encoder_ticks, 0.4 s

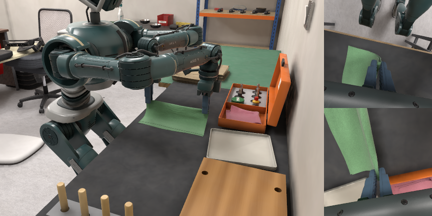R joints 96 19 -92 83 96 -90 65, 496 -47 64, 0 0 -100, 1 100 0, 8. L joints 96 7 -87 118 96 -90 111, 269 -39 65, 1 0 -100, 1 100 0, 8. Torso joints 262. Base. Camera 665 -967 494, -31 85 -42, 94 35 1
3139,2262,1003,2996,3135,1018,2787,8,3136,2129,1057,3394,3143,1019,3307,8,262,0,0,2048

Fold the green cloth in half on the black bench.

3082,2198,984,2950,3092,1068,2804,26,3085,2201,987,3461,3060,1054,3301,26,262,0,0,2048
